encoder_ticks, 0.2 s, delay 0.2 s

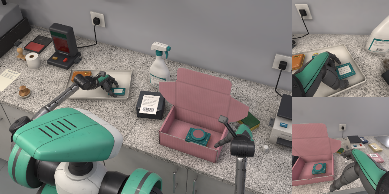R joints 0 62 48 124 80 -88 53, 420 -381 229, 25 52 -82, 91 -42 1, 96, tips 15 -12 123, 21 106 124, 4 106 125, -13 107 122, -28 104 102. L joints 52 47 -39 87 55 -52 56, 658 238 18, 19 -54 -82, -94 -34 1, 40, tips 16 -9 125, 16 -83 125, 6 -43 75, -10 -41 66, -21 -39 60. Torso joints 241. Base. Camera -429 -491 1295, 62 32 -72, 42 -91 -5
2053,2752,2599,3464,2960,1042,2650,96,15,-12,123,21,106,124,4,106,125,-13,107,122,-28,104,102,2634,2587,1607,3036,2669,1455,2687,40,16,-9,125,16,-83,125,6,-43,75,-10,-41,66,-21,-39,60,241,0,0,2048

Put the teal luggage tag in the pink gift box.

2053,2754,2597,3463,2960,1043,2651,96,15,-12,123,21,106,124,4,106,125,-13,107,122,-28,104,102,2633,2584,1604,3032,2668,1456,2686,31,15,-17,125,15,-77,125,6,-43,75,-10,-41,67,-21,-40,59,241,0,0,2048
